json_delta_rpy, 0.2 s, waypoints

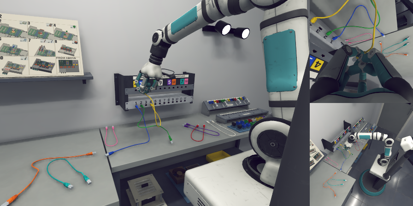R 580 168 1143, 26 21 -94, -14 97 18, 5, tips 0 -2 138, -14 5 115, 5 11 139, -6 17 140, 20 7 90. Base. Camera -142 447 1308, 87 -40 -27, -41 -91 2

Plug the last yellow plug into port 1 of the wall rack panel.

{"arm": {"position": {"x": 9.3, "y": -3.8, "z": 5.1}, "rotation": {"roll": 9.2, "pitch": -0.8, "yaw": -0.7}, "grip": 0.00, "thumb": {"thumb_x": 0.0, "thumb_y": 14.3, "thumb_z": -13.6}, "index": {"index_x": -4.7, "index_y": 1.3, "index_z": -7.8}, "middle": {"middle_x": -3.0, "middle_y": -9.0, "middle_z": -5.8}, "ring": {"ring_x": 1.9, "ring_y": -10.3, "ring_z": -4.9}, "little": {"little_x": -0.1, "little_y": -0.7, "little_z": 4.0}}}
